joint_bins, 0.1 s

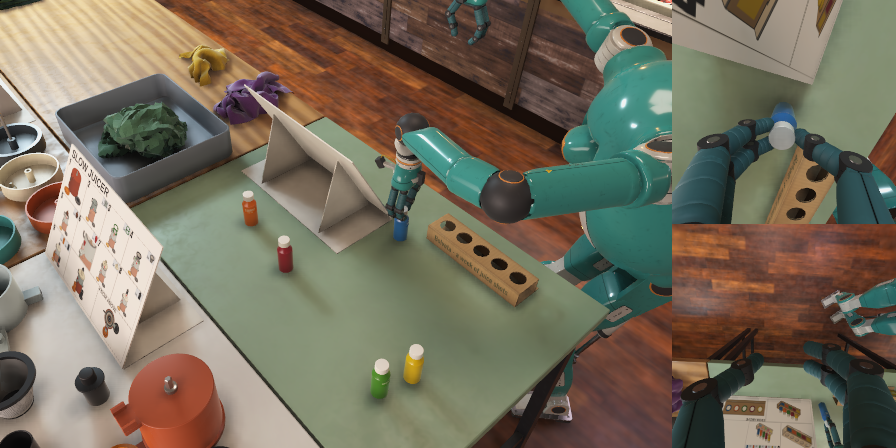R joints 117 86 -68 100 -68 108 76, 453 -313 331, -1 0 -100, -85 53 0, 43, tips 0 -31 145, 12 29 146, -12 29 146. L joints 102 55 -80 89 -87 82 -58, 544 152 95, 0 0 -100, -42 -91 0, 18, tips 0 18 145, 12 -19 146, -12 -16 146. Torso joints 429. Base. Camera 509 1200 1052, 13 -70 -70, -98 -19 1

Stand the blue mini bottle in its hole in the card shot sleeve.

128 128 128 128 128 128 128 89 128 128 128 128 128 128 128 128 128 133 130 128 130 132 131 129 6 128 128 128 128 128 128 128 128 128 128 128 128 128
